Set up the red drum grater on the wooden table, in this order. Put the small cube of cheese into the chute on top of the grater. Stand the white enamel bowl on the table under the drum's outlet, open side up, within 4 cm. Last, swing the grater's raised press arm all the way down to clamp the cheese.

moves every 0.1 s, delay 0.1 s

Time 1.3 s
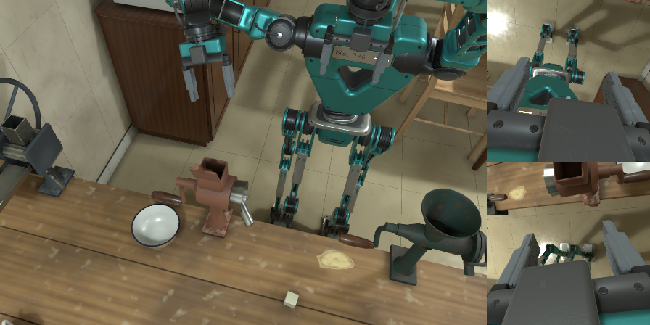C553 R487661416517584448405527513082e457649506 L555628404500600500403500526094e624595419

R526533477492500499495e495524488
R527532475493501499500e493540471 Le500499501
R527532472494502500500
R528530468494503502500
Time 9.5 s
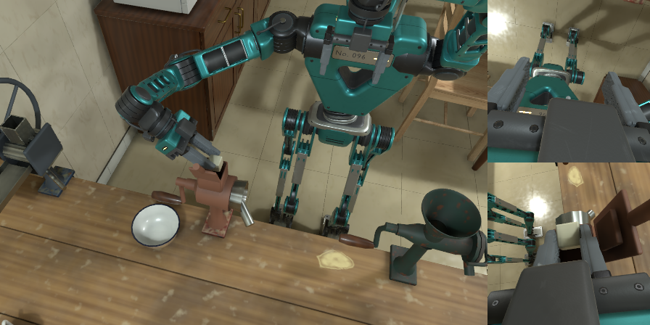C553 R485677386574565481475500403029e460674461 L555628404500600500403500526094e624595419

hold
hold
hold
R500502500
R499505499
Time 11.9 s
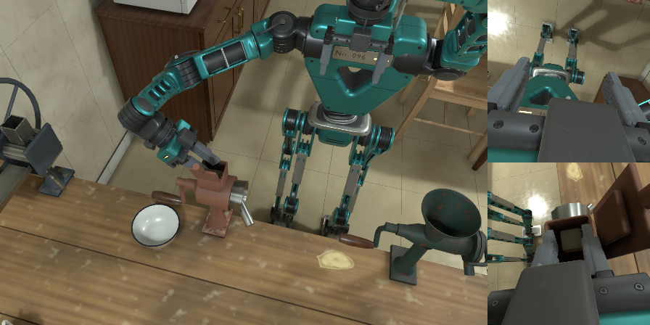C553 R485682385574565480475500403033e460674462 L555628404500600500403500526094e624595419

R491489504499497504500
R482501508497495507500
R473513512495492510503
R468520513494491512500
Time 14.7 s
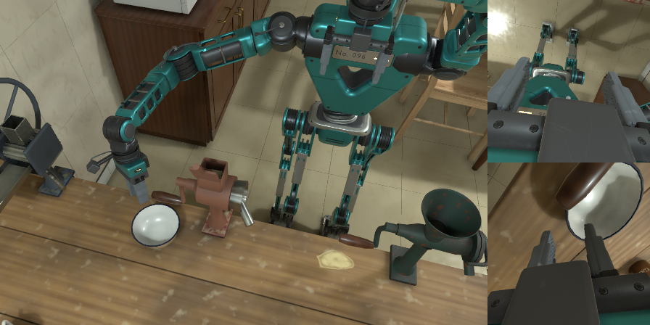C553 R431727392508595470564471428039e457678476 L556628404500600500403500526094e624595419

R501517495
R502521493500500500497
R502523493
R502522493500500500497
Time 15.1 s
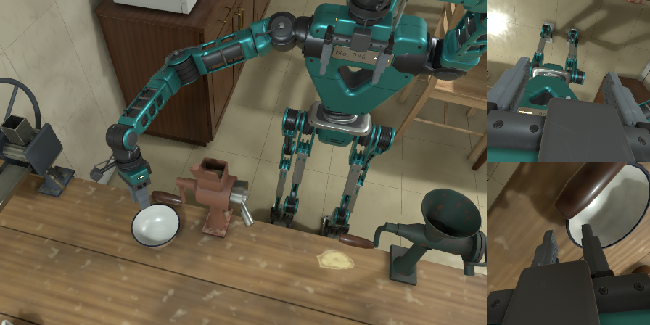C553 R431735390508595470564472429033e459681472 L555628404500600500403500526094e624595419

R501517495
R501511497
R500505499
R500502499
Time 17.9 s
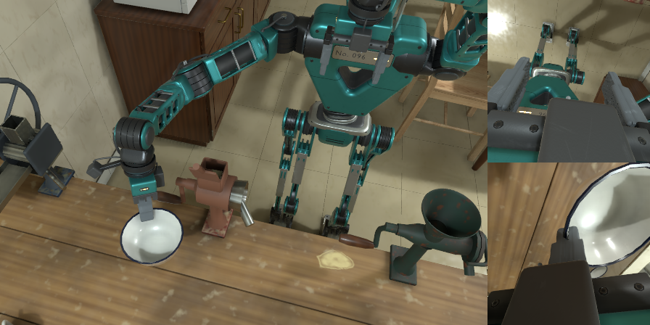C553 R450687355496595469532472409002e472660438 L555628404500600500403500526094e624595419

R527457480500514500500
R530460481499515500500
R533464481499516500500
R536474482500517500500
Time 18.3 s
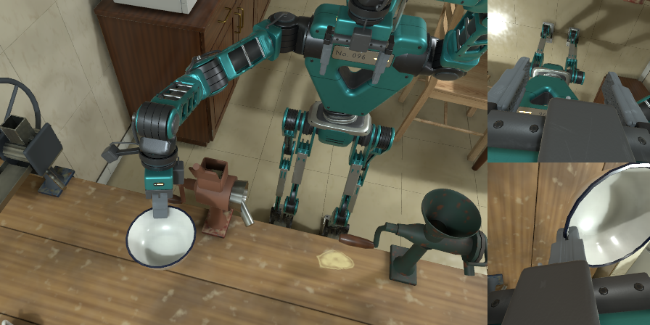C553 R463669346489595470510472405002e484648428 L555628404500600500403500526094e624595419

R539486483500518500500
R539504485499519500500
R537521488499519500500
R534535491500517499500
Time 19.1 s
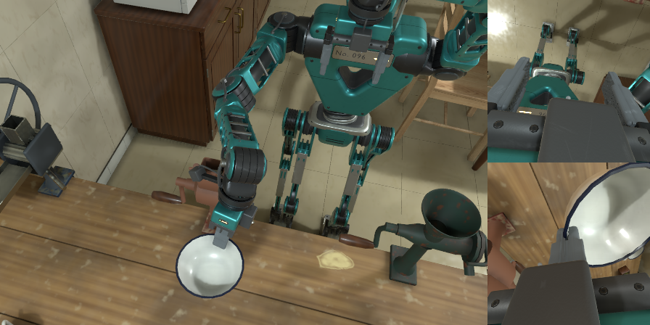C553 R493690338476595480462472412002e497660418 L555628404500600500403500526094e624595419

R524548505500513499500e504528500
R523548508500514499500e504528502
R524547512500514500500
R524546518500515500500
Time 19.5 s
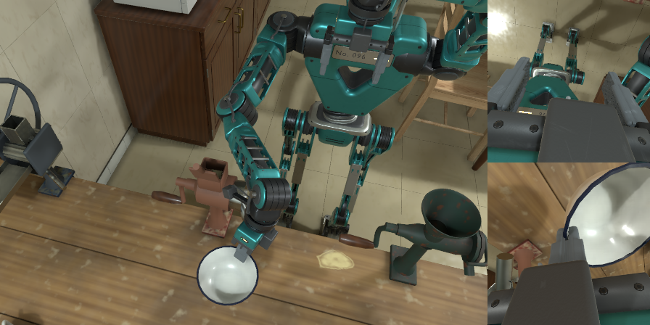C553 R504711342472595485445472422002e499673419 L555628404500600500403500526094e624595419

R524543523499516500500
R524539529500517500500
R525535533500518499500
R524530537500518500500
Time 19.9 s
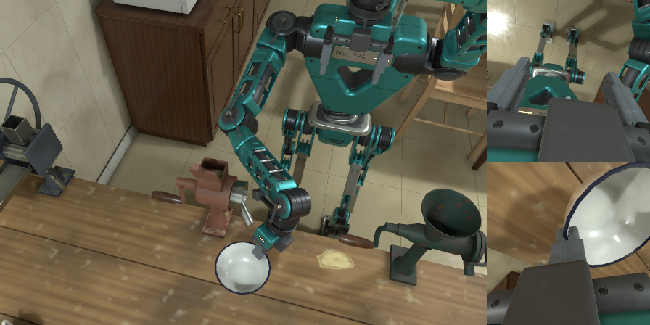C553 R515729354470595492426471439002e499687423 L555628404500600500403500526094e624595419

R521526538500517500500
R515522530500513500500
R509518519501508500500
R504514509501504500500
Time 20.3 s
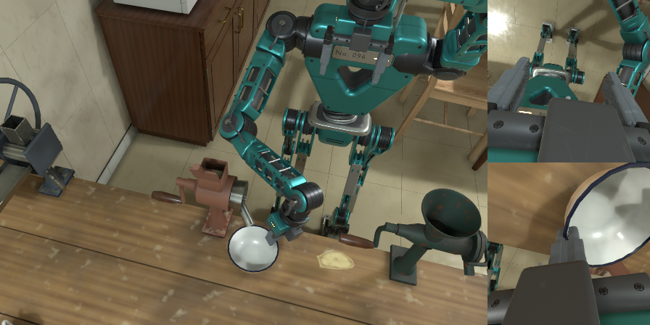C553 R522739367469595498416471454002e499697429 L555628404500600500403500526094e624595419

R502511503500502500526
R500506500
hold
hold
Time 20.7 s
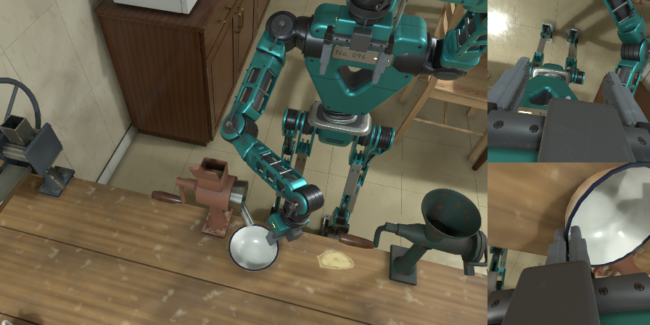C553 R522742367469595499415471456016e500698430 L556628404500600500403500526094e624595419

hold
hold
hold
hold
R503492500
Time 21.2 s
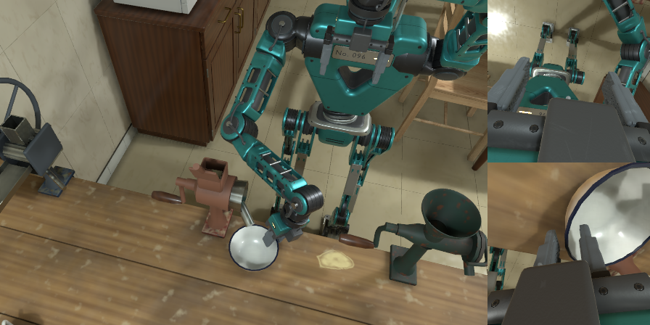C553 R522742367469595499415471456028e500698430 L556628404500600500403500526094e624595419

R505483500
R507472500500501499500e496482491
R507463500499502499503e490472489
R502454502498504498500e485466490
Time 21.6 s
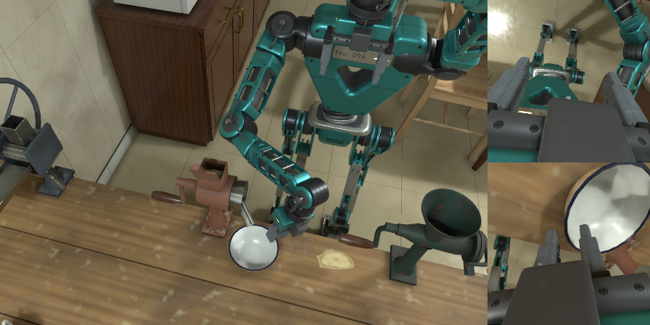C553 R525730367469595498414472457028e498691426 L555628404500600500403500526094e624595419

R497449503498507496504e481460493
R492447503497508495500e480458496
R488447503497509495500e480458500
R484449503498509495500e479454504
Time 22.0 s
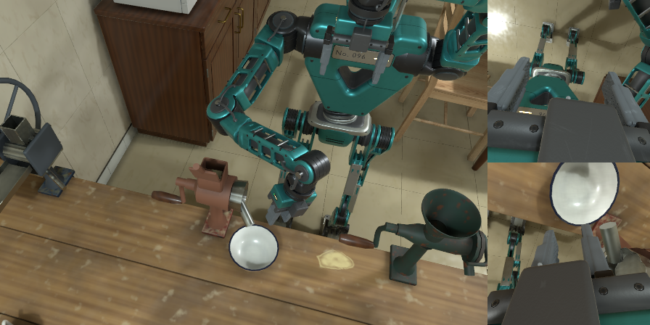C553 R522707369475597497408476469032e489673425 L556628404500600500403500526094e624595419

R480450504498509496504e479452508
R477451505498510496500e481455512 Le499500500
R476452505498510496500e484457514
R474453505497510496500e484457519
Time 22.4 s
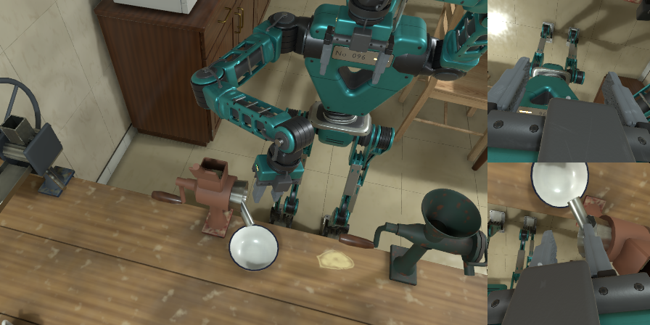C553 R512685371481598497403481483036e481653429 L555628404500600500403500526094e624595419

R473454506497510496503e487458520
R473454507498510495500e490461522
R473454506497511495500e494462521
R471456504497511496500e498464520
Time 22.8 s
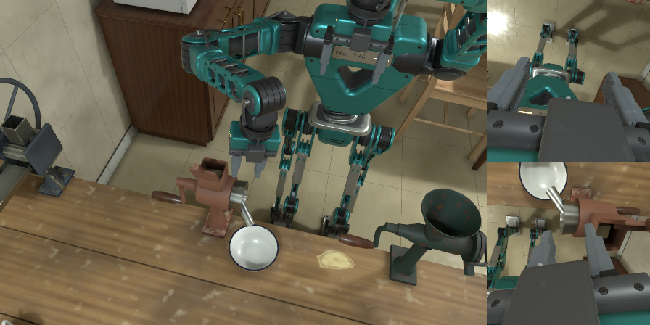C553 R500665374488599495401488500039e476635439 L556628404500600500403500526094e624595419

R468458500497511495504e502468516
R465464492497512494500e507479507
R464473486497512494500
R470489484498510495500
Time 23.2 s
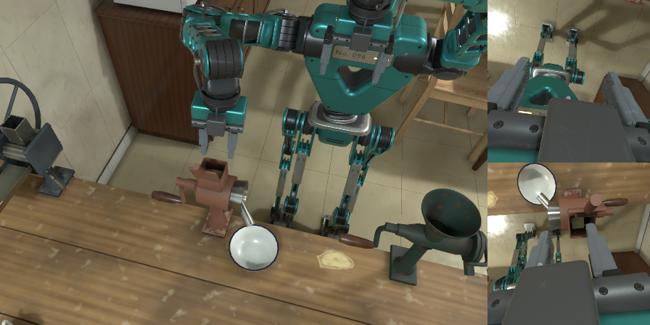C553 R485649371496600492402497518043e479625442 L556628404500600500403500526094e624595419

R479503486498507497497
R489516491
R496522495500501500491
R499522497
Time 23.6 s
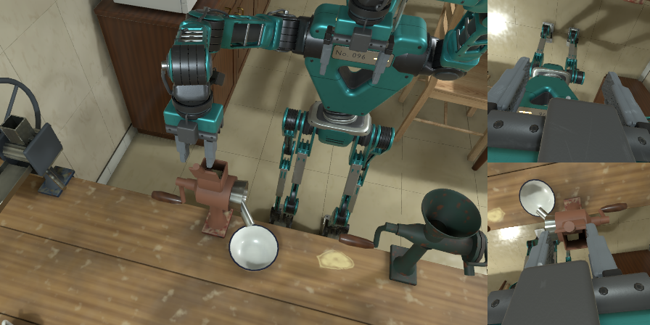C553 R479654367498600491403501525043e479628440 L555628404500600500403500526094e624595419

R500517498
R500509499
hold
hold
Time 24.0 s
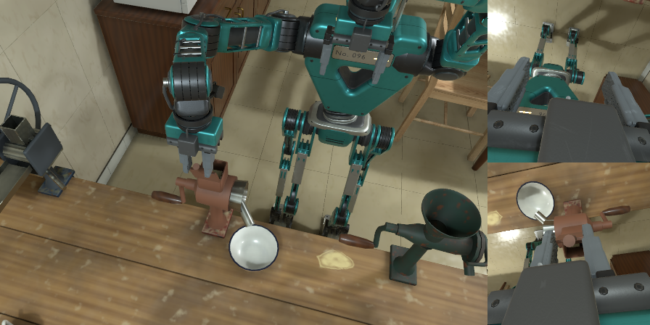C553 R479659366498600491403500525034e477630440 L556628404500600500403500526094e624595419

R500500500500500500476
hold
hold
hold
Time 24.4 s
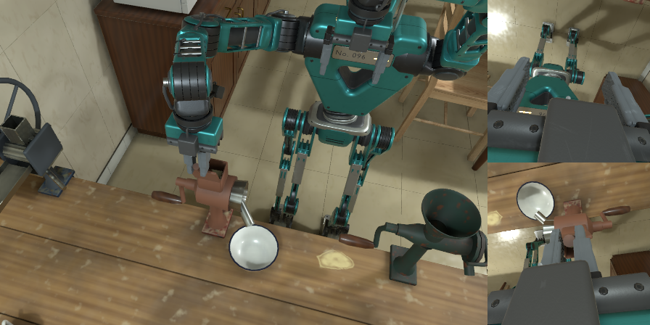C553 R479659366498600490403500525014e477630440 L555628404500600500403500526094e624595419

hold
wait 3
R503498506498500501500
R505497514497500501500
R507496523495499501500e480499527
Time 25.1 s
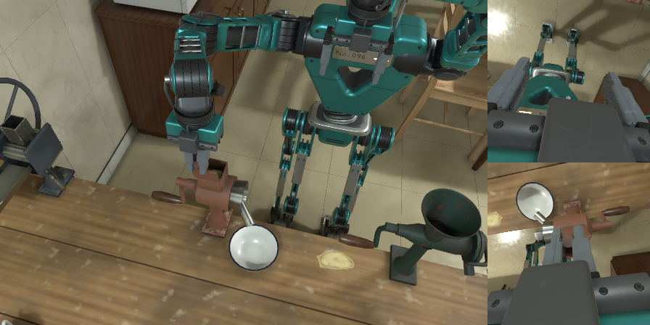C553 R479658369497599487403500525014e474631444 L555628404500600500403500526094e624595419

R509497530494499502500
R510501534494500502500
R510506534494500502500
R509511532493499502507
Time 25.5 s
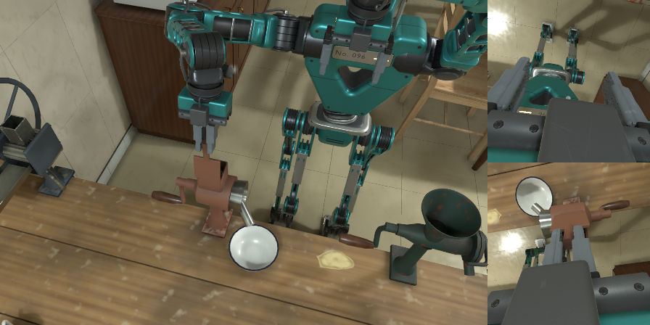C553 R483658383494597477403500525014e464633460 L555628404500600500403500526094e624595419

R509515531493500502506
R508520528494500502500
R507523525494500502500
R506527522493500502500
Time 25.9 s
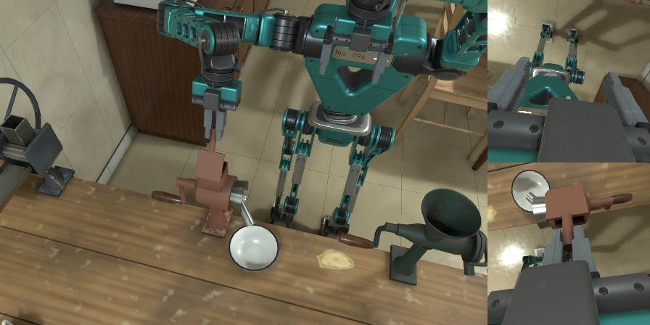C553 R486665396490593465403499525014e457640474 L555628404500600500403500526094e624595419

R505529518493500502500
R504527513494500501500
R503524508496500501500
R502519505497500501500
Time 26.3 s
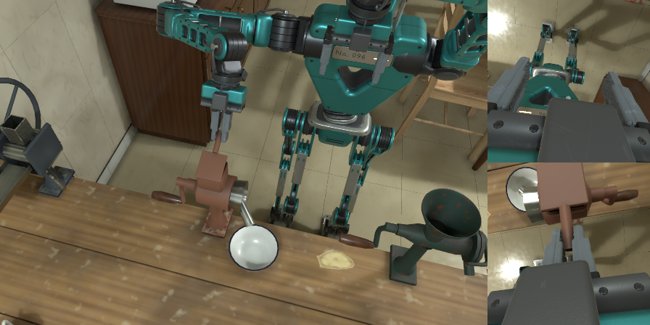C553 R488677402487589456403498525014e455648484 L555628404500600500403500526094e624595419

R501515503497500500500
R501514502497500500500
R501514501498500500500
R501512500498500500500
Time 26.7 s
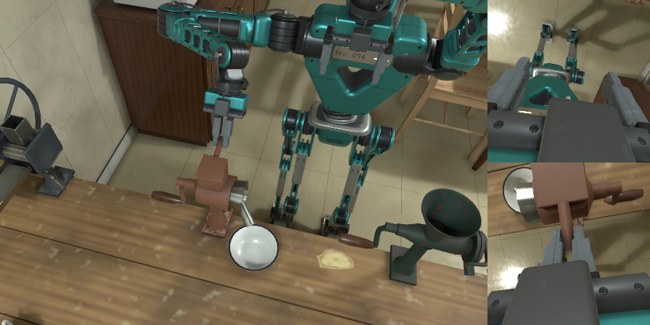C553 R488684403486586452403499526014e454651488 L555628404500600500403500526094e624595419

R501510500499500501520
R501508500500500500500
hold
R499500500500500500500
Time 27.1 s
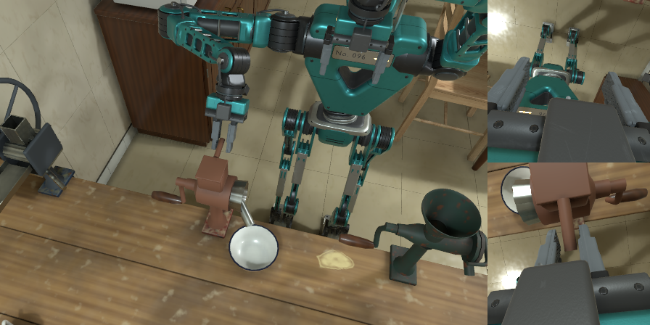C553 R489686403486586450403499526034e454652489 L555628404500600500403500526094e624595419

hold
hold
hold
hold
R500494502500500500507
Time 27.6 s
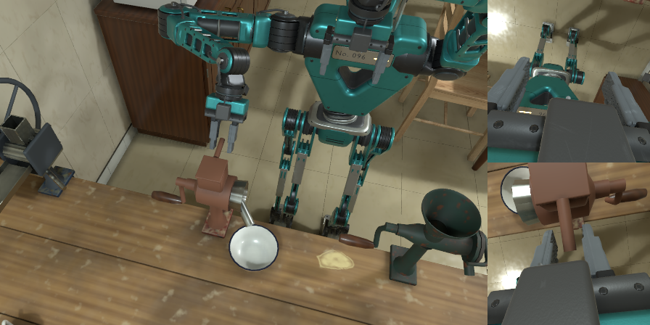C553 R488686403486586450403499526034e454652489 L556628404500600500403500526094e624595419

R501488506500500500513
R504479513
R505471517500500500519e501493507
R505468519e502491506
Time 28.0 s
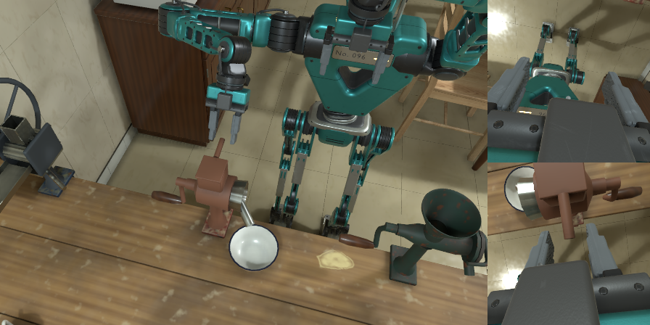C553 R490677408486586450403499526053e455651491 L555628404500600500403500526094e624595419

R505470517500500500507
R504479512
R502487507
R500494503
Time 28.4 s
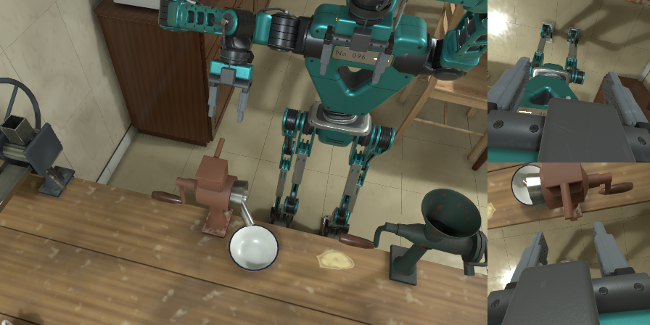C553 R492667413486585450403499526060e455649493 L556628404500600500403500526094e624595419

R500499501
hold
R500500500
hold
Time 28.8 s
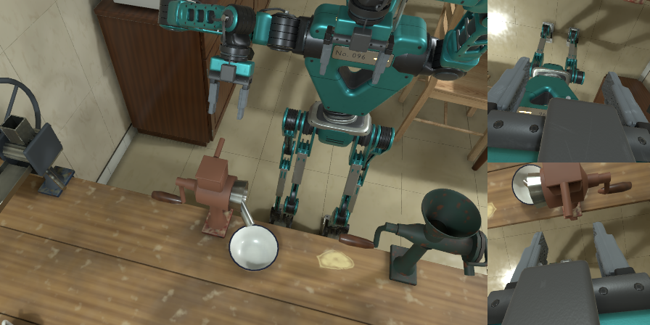C553 R492667414486586450403499526060e455648493 L556628404500600500403500526094e624595419

hold
hold
hold
hold
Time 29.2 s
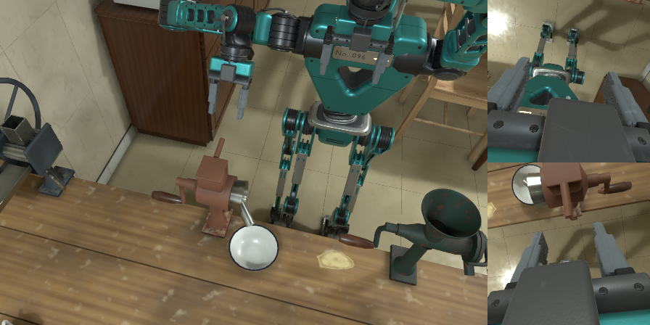C553 R491667414486586450403499526060e455648493 L556628404500600500403500526094e624595419

done
